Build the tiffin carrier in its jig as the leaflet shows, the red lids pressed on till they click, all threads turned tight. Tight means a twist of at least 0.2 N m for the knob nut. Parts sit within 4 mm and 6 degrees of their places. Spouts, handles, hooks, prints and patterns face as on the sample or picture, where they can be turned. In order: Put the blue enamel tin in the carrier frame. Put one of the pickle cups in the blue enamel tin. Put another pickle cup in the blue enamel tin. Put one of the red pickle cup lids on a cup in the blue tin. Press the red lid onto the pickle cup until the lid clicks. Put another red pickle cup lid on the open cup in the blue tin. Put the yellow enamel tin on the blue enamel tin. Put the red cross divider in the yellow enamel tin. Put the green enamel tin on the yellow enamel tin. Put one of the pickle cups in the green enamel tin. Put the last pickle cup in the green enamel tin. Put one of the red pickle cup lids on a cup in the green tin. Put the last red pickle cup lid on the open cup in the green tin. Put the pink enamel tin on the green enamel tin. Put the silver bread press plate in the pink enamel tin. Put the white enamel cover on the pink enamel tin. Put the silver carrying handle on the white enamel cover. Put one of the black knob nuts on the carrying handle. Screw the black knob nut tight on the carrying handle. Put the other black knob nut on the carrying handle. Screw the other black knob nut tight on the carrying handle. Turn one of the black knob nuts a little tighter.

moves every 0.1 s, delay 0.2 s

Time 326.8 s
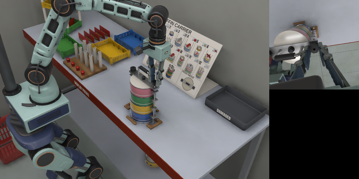C539 R521689498500600500570500428024e436613522

R500504500
R500504500
R501504500
R500504500
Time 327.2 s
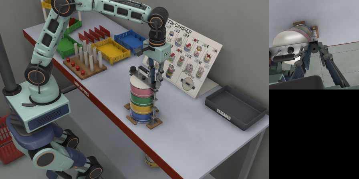C539 R521690498499600500570500428024e436613522

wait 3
R501504500
hold
R500504499
R499504500
R500504501
hold
hold
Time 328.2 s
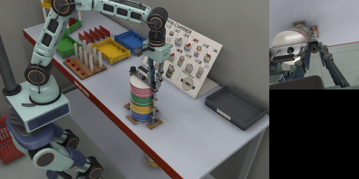C539 R521691498500600500570500428024e436613522

R501504501
hold
R502504501
R502504500
hold
R502504499
R501504498
hold
R500504499
R500504498
R499504498
R499504498500501500500
R498504499
hold
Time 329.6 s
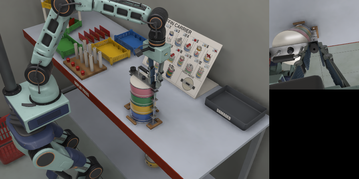C539 R521691498500600500570500428024e436613522

R497504500
R498504501
R498504502
hold
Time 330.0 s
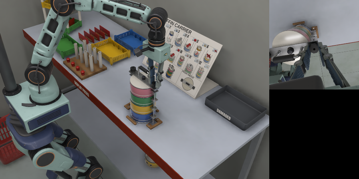C539 R521691498500600500569500428024e436613522

R499504504
R500504504
R501504505
hold
R502504505
R503504505
R502504503
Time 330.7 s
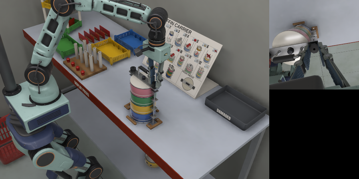C539 R521691498500600500569500428024e436613522

R502504502
R503504502
R503504501
R502504499
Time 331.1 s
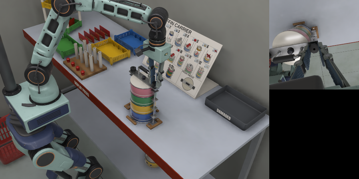C539 R521691498500600500569500428024e437613522

R502504499
R502504498
R501504497
R501504496
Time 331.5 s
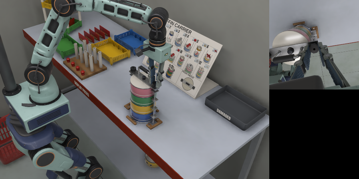C539 R521691498500600500569500428024e437613522

R500504495
R500504495
R499504495
R498504495
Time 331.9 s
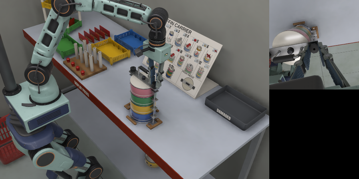C539 R521691498500600500569500428024e437613522

hold
R497504497
R496504498
R496504499
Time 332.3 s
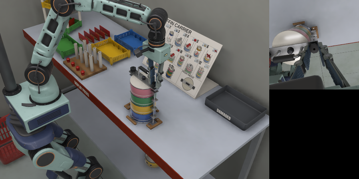C539 R521691498500600501569500428024e436613521

R496504499
R495504500
R495504501
R496504502
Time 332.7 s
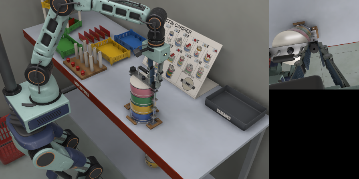C539 R521690498501600500569500428024e435612521

hold
R497504504
R498504505
R498504505
R499504505
